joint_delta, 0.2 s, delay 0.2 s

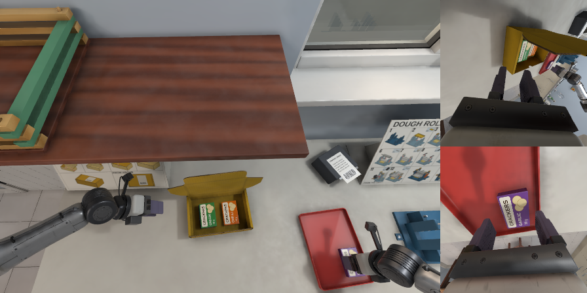R joints -36 76 -21 116 44 -49 37, 191 -460 70, 0 0 -100, 8 -100 0, 75. L joints 20 62 -58 118 77 -43 45, 344 210 158, 8 -64 -77, 10 -76 64, 28. Torso joints 516. Base. Head 0 63. Camera 223 0 845, 45 0 -89, 0 -100 0

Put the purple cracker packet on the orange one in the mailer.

R558426464427492492436500 L500499500500500500500500 B500500500
